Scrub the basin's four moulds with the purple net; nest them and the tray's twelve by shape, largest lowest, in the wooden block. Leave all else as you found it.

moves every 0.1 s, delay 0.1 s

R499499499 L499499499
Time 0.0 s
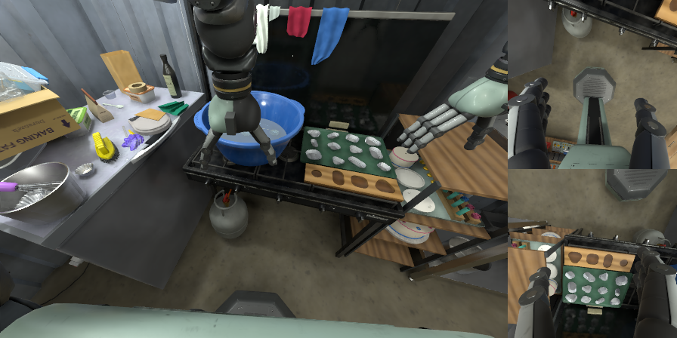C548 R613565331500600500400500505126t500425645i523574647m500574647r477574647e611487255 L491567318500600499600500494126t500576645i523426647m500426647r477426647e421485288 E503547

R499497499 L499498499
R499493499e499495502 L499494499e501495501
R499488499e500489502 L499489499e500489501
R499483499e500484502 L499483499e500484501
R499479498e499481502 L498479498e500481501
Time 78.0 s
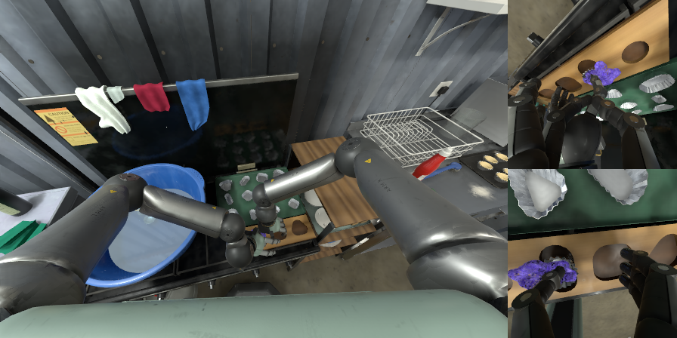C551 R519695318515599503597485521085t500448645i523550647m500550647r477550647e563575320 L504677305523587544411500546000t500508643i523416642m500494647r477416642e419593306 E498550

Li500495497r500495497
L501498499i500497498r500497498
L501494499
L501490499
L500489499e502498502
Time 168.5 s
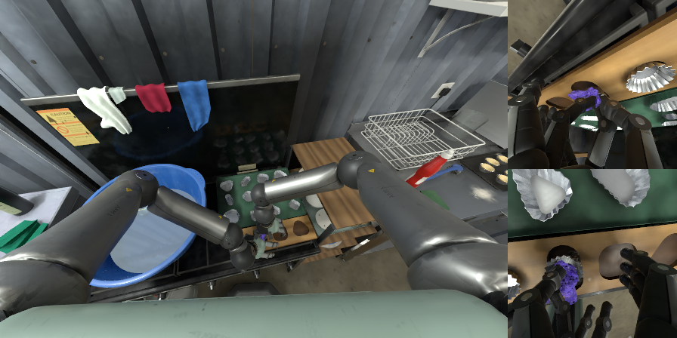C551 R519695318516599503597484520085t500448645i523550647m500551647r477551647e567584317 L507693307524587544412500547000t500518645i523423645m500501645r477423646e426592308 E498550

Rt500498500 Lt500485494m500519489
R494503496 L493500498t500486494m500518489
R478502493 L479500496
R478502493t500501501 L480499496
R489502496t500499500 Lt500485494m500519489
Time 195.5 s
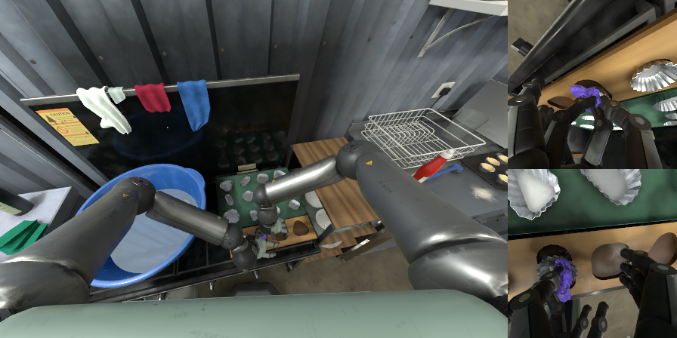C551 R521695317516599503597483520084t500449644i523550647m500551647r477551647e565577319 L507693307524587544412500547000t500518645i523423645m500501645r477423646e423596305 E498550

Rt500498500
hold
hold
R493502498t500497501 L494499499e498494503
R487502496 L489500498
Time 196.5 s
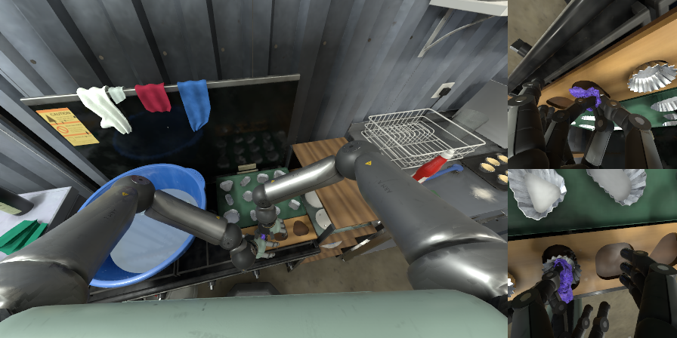C551 R522695318515599503597484520088t500445645i523550647m500551647r477551647e567577319 L509693307524587544412500547000t500518645i523423645m500501645r477423646e424596305 E498550

R508502500 L506499501
R489502496t500502501 L489500498
R476502493t500503501 L478500496t500483493m500523486
R480502494t500502500 L483499496t500486494m500519489
R494503497 L495499498
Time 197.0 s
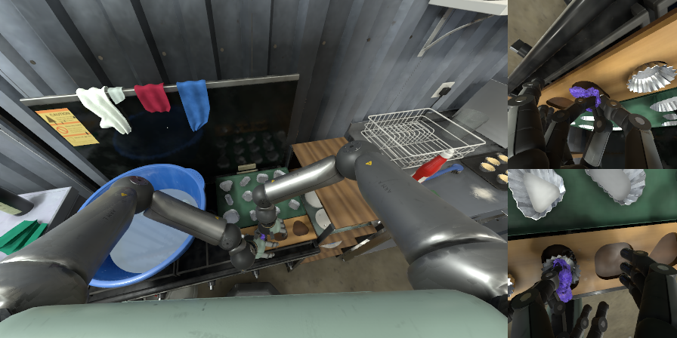C551 R518695317516599503597484520083t500450645i523550647m500551647r477551647e563577319 L504693306524587544412500547000t500518645i523423645m500501645r477423646e421594305 E498550

R513503501 L511500501e510503501
R526503503t500495500 L522500504
R521502502t500497500 L518499503
R508502500 L505499501
R489502496 L488500497
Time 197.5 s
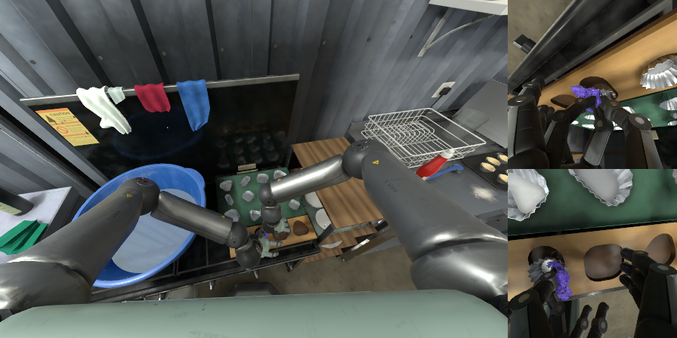C551 R523695318515599503597485520089t500444644i523550647m500551647r477551647e568576319 L509693307523587544412500547000t500518645i523423645m500501645r477423646e424596305 E498550

R476502493t500503501 L478500495t500484493m500521487
R480502494t500502501 L483499496t500486494m500519489
R494502497 L495499499
R513503501t500497500 L512500502
R526503503t500495500e514496500 L523500504
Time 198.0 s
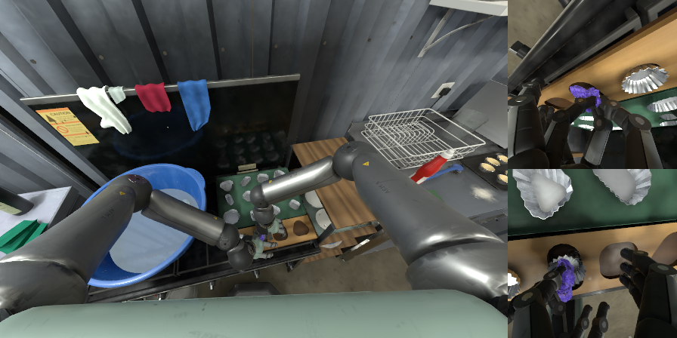C551 R518695317516599503597484520082t500451645i523550647m500551647r477551647e563578319 L505693306524587544412500547000t500518645i523423645m500501645r477423646e421594306 E498550

R522503502t500497500e511496500 L517500503
R508502500e499500500 L505499500
R489502496 L488499497
R477502494 L478500495t500483493m500523486
R481502494t500501501 L483500496t500486494m500519489
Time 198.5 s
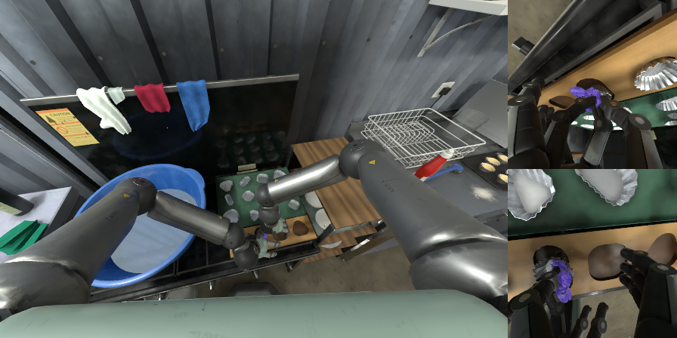C551 R519695317515599503597484520084t500448645i523550647m500551647r477551647e563577319 L505693306524587544412500547000t500518645i523423645m500501645r477423646e421595305 E498550

R495502497t500499500 L496499499
R513503501t500497500 L512500502e510503501
R525503503t500495500 L522500504e517508500
R522502502 L518499503
R508502500 L505499501
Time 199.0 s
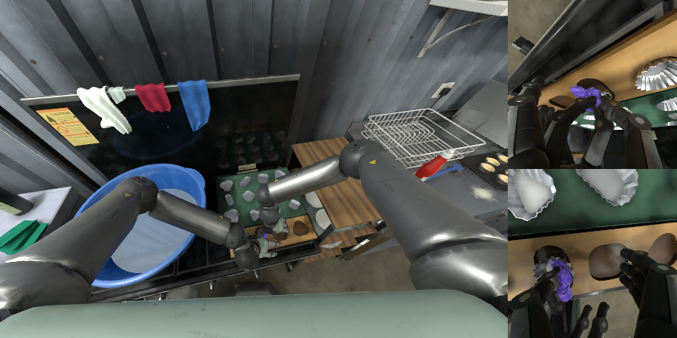C551 R523695318515599503597484520087t500446645i523550647m500551647r477551647e566576319 L510693307524587544412500547000t500518645i523423645m500501645r477423646e424596306 E498550

R489502496 L488500497
R477502493t500503500 L478500495t500484493m500521487
R481502494t500501500 L483499496t500486494m500519489
R494502497 L496499499
R513502501 L512500502
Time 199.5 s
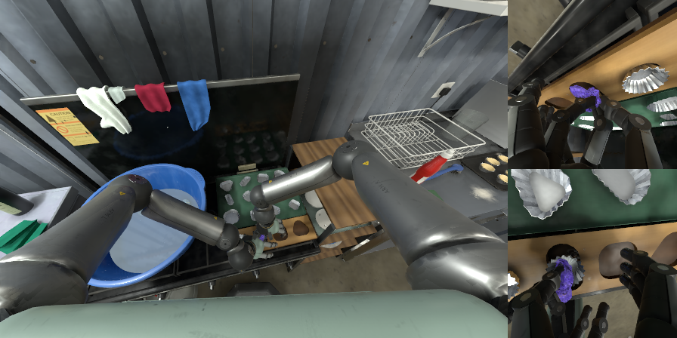C551 R518695317516599503597484520082t500451645i523550647m500551647r477551647e563577319 L504693306524587544412500547000t500518645i523423645m500501645r477423646e421594306 E498550

R526502504t500496500 L522500504
R522502503 L517500503t500484493m500521487
R507502500 L505499500t500485494m500519489
R489502496 L489499497e495492503
R477502493t500503501 L478500495
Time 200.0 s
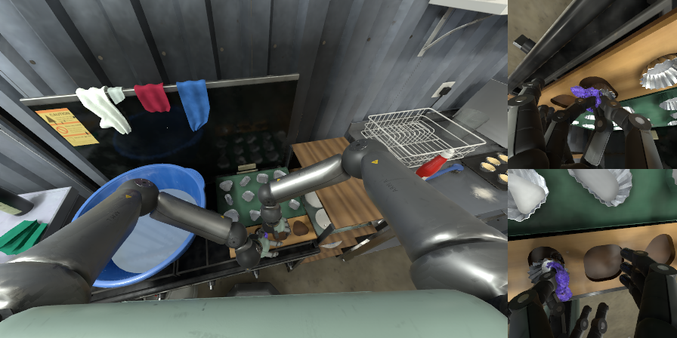C551 R522695318515599503597484520086t500447644i523550647m500551647r477551647e566576319 L508693307524587544412500547000t500518645i523423645m500501645r477423646e423596305 E498550

R480502494t500501501 L482500496
R494502497 L495499499
R513502501 L512500502
R526503503t500496501 L523500504
R522503502t500498500 L518500503
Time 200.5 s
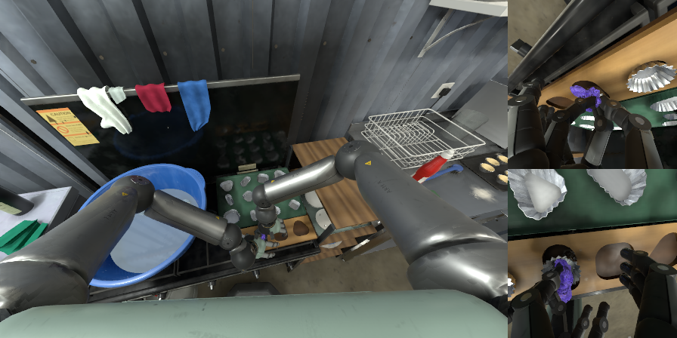C551 R522695318515599503597484520086t500447645i523550647m500551647r477551647e567576319 L509693307524587544412500547000t500518645i523423645m500501645r477423646e424596305 E498550

R509503500 L505499500
R490503496 L488499497t500484493m500521487
R477502493t500504501 L478500496t500481491m500524484
R480502494 L483500496t500486494m500519489
R494502497 L495499498e500495503
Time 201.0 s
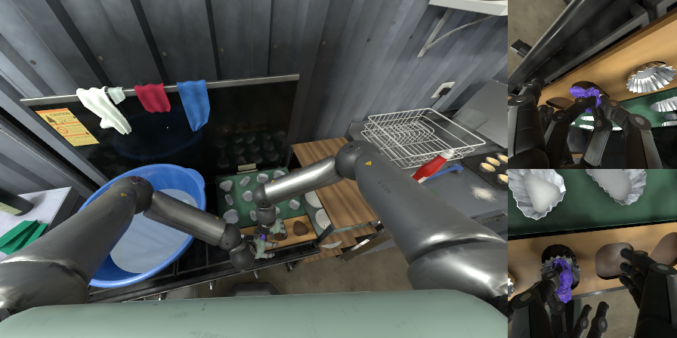C551 R518695317515599503597484520083t500450645i523550647m500551647r477551647e564577319 L504693306524587544412500547000t500517645i523423645m500501645r477423646e421595305 E498550

R514503501t500497500 L512500502
R527503504 L523500504
R522503502t500498500 L518500503
R508502500 L505499501
R489502496t500503500 L488499497
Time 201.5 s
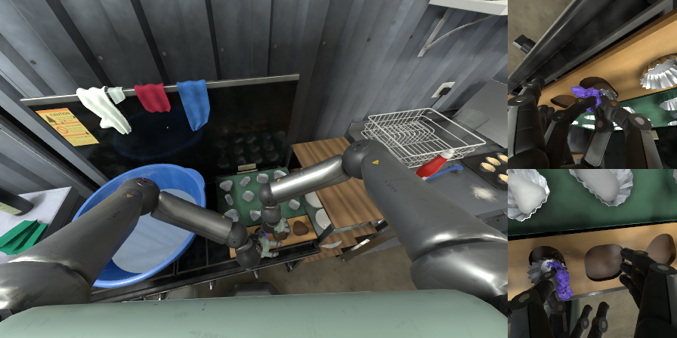C551 R523695318515599503597485520089t500444645i523550647m500551647r477551647e568576319 L510693307523587544412500547000t500518645i523423645m500501645r477423646e424597305 E498550

R476502493t500504500 L478500495t500482493m500522486
R480502494t500502500 L482500496t500485494m500518489
hold
hold
Rt500496501
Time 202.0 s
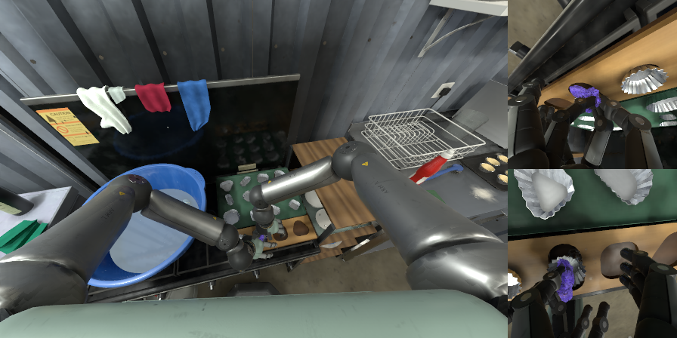C551 R517695317516599503597484520081t500452645i523550647m500551647r477551647e562578319 L504693306524587544412500547000t500518645i523423645m500501645r477423646e421594306 E498550

Rt500495501
Rt500495501
R502502499t500494500 L502499500
R514503501t500493500 L512499502
R526503503 L521500504e516508499
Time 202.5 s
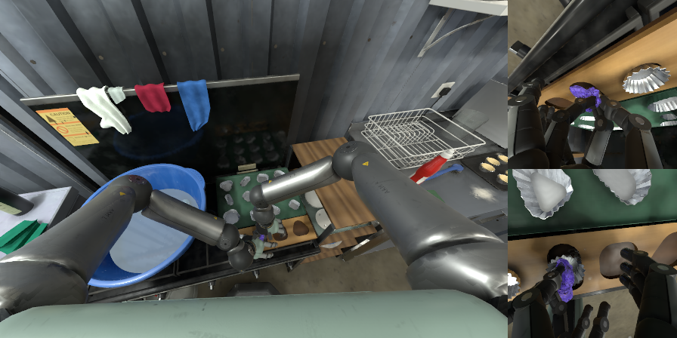C551 R519695317516599503597484520086t500447645i523550647m500551647r477551647e564577319 L506693307524587544412500547000t500518645i523423645m500501645r477423646e422595305 E498550

R522503502 L517500503t500484493m500521487
R509503500 L506499501
R489502496t500502500 L489499497
R476502493t500504500 L478500495t500481491m500524484
R480502494t500503500 L482500497t500486494m500518489
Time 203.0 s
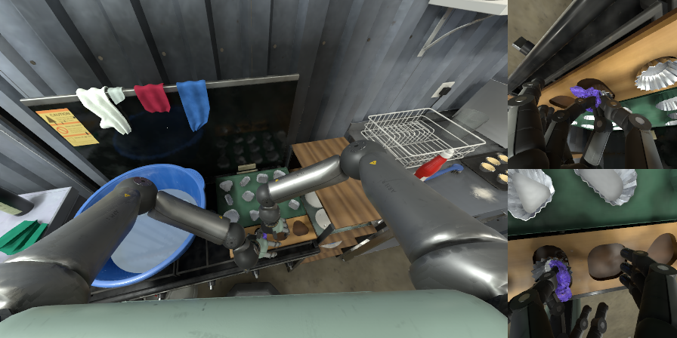C551 R520695317515599503597485520087t500446645i523550647m500551647r477551647e566577319 L506693307523587544412500547000t500518645i523423645m500501645r477423646e423596305 E498550

R494502497 L495499499
R513502501 L512500502
R526502503 L523500504
R522502502t500498501 L518499503t500484494m500520488
R508502500 L505499500t500486494m500518489
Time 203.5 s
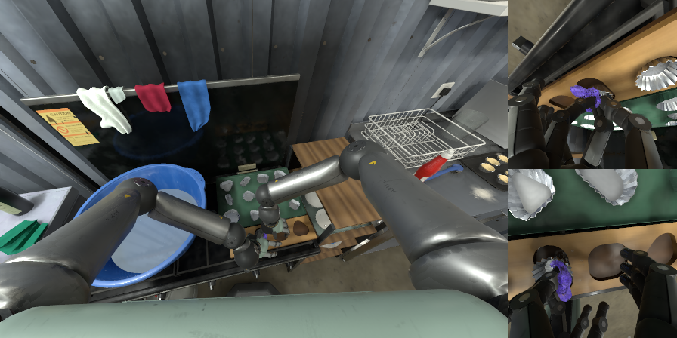C551 R523695318515599503597484520087t500446645i523550647m500551647r477551647e568576319 L510693307524587544412500547000t500518645i523423645m500501645r477423646e424597305 E498550

R489502496 L488500497e494492503
R476502494 L478500495e488487505
R481503495t500501500 L483499496
R495503497 L495499499
R513503501 L512500502
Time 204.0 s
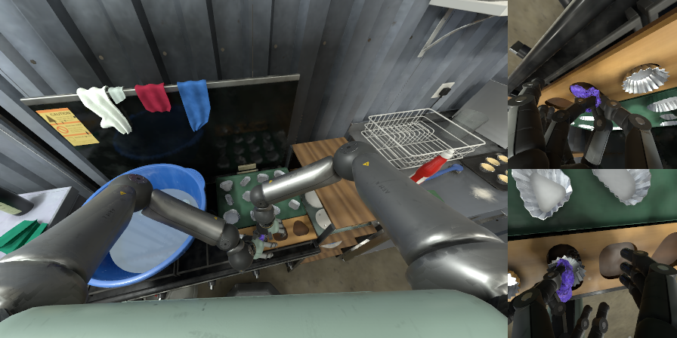C551 R518695317516599503597484520082t500451645i523550647m500551647r477551647e563578319 L504693306524587544412500547000t500518645i523423645m500501645r477423646e422594306 E498550

R526503503t500495500e513494501 L523500504
R522502502t500497500e511496500 L518500503
R508502500e500500500 L505499500
R489502496 L488500497
R477502493t500503501 L478500495t500482493m500522486
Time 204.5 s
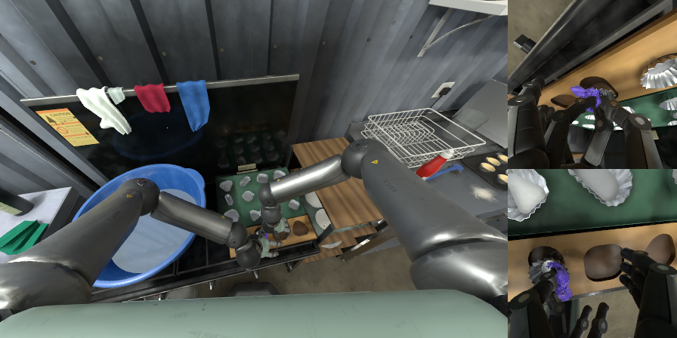C551 R523695318515599503597484520088t500445645i523550647m500551647r477551647e567576319 L509693307524587544412500547000t500518645i523423645m500501645r477423646e424597305 E498550

R480502494 L483499496t500485494m500518489
R494502497t500499500 L495499499
R513503501 L512500502
R526503504t500495500 L523500504
R522502503t500497500 L518500503t500484494m500521488e514506500
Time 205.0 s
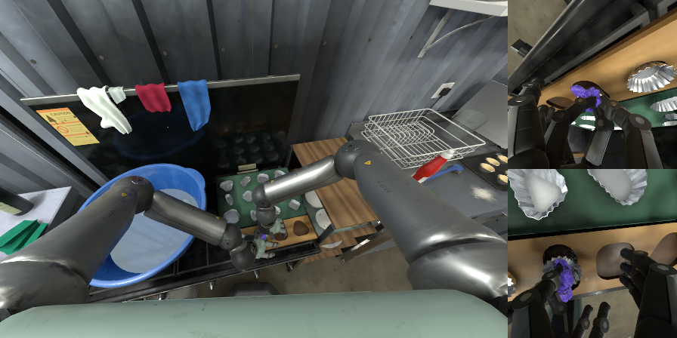C551 R521695318516599503597484520085t500448645i523550647m500551647r477551647e564577320 L508693307524587544412500547000t500518645i523423645m500501645r477423646e422595305 E498550

R508502500 L505500501t500486494m500519489
R489502496 L488499497
R477502493t500503501 L478499495t500483493m500522486
R480502494 L482500496t500485494m500518489
R494502497 L495500499
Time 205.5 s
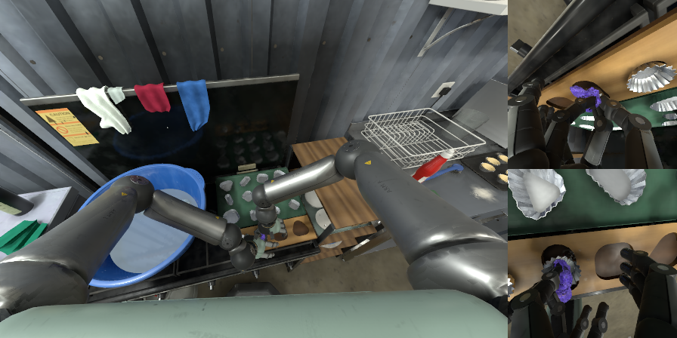C551 R518695317516599503597484520082t500451645i523550647m500551647r477551647e562577320 L504693306524587544412500547000t500518645i523423645m500501645r477423646e421594306 E498550

R513503501t500497500 L512500502
R526503503t500495500 L523499504
R522503502 L517500503t500484494m500521488
R509502500 L505500501t500486494m500518489
R489502496 L488500497
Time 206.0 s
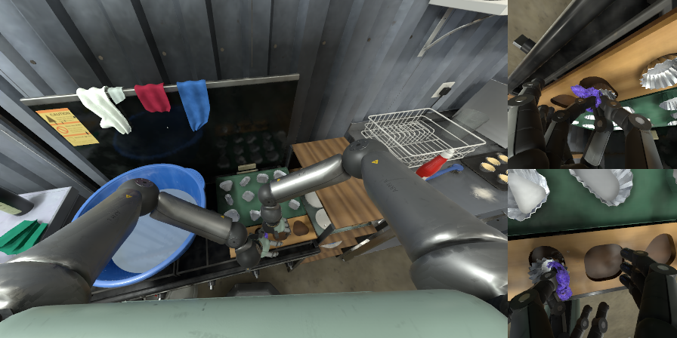C551 R523695318515599503597485520089t500444645i523550647m500551647r477551647e567576319 L509693307524587544412500547000t500518645i523423645m500501645r477423646e424597305 E498550

R476502493t500503500 L478499495t500483493m500522486e488488504
R480502494t500502500 L483499496t500485494m500518489
R495502498 L496499499
R513502501 L512500502
R526502503t500496500 L523500504
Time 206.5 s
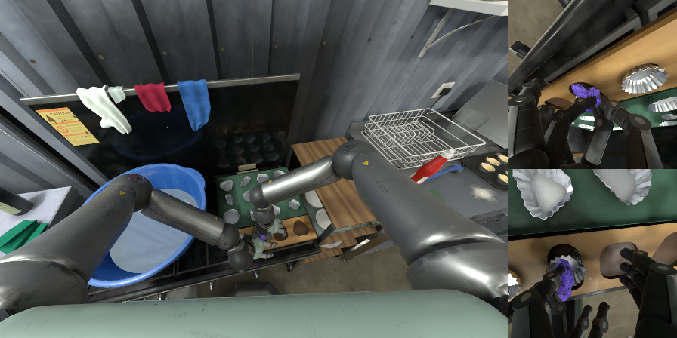C551 R520695317516599503597484520084t500449645i523550647m500551647r477551647e564577319 L506693307524587544412500547000t500518645i523423645m500501645r477423646e423594306 E498550

R521502502 L517500502
R508502500 L505499500
R489502496t500501501 L488500497
R477502494 L478500496
R481502495t500501501 L483499497
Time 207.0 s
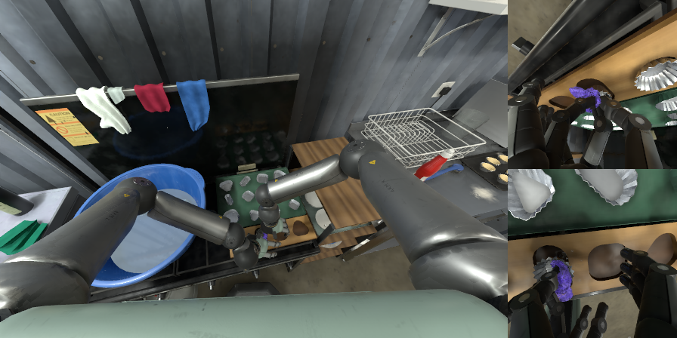C551 R520695317515599503597484520085t500448645i523550647m500551647r477551647e566576319 L506693307523587544412500547000t500518645i523423645m500501645r477423646e423596305 E498550

R494502497 L496499499
R513503500t500496501 L512500501e510503500
R526503503t500495500 L522500503
R522503503t500497500 L518500503
R508503500 L505500501
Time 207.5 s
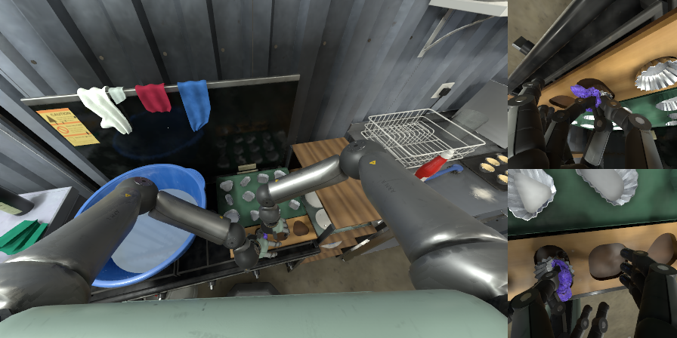C551 R523696318515599503597484520087t500446645i523550647m500551647r477551647e567576319 L510693307524587544412500548000t500518645i523423645m500501645r477423646e424596305 E498550

R489502496 L488499497
R477502493t500503500 L478499495t500483493m500522486
R480502494 L483500496t500486494m500519489
R493502497 L495500499
R509502500 L508500501
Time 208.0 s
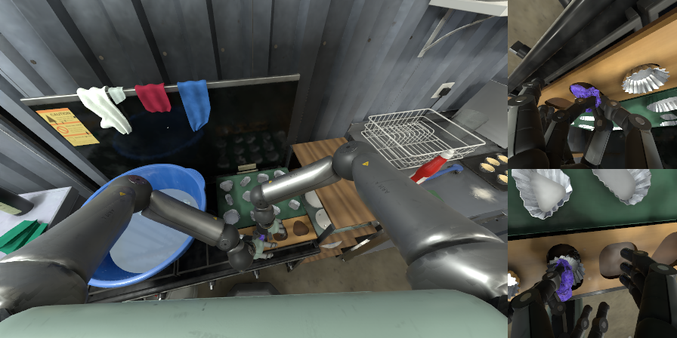C551 R518695317516599503597484520082t500451645i523550647m500551647r477551647e563577319 L504693306524587544412500547000t500518645i523423645m500501645r477423646e421594305 E498550

R518502502 L516499502
Rt500497501 L510499501t500484493m500520487
R503502499 L501499500t500485494m500518489
R498502498 L497500499
hold
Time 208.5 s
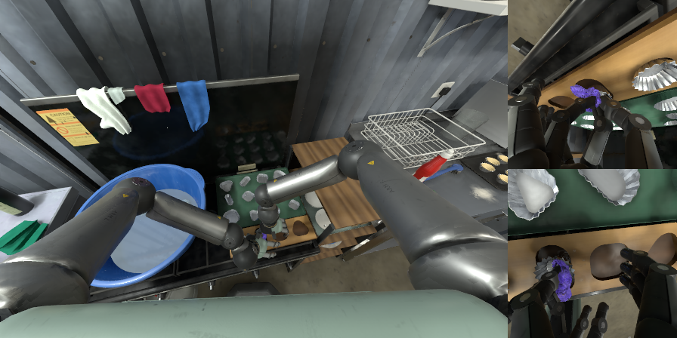C551 R521695318515599503597484520085t500447645i523550647m500551647r477551647e565577319 L507693307524587544412500547000t500518645i523423645m500501645r477423646e422596305 E498550

Rt500499500
hold
Rt500498500 L500498500
L499492499e498497502
Rt500498500 L499484498e495497501
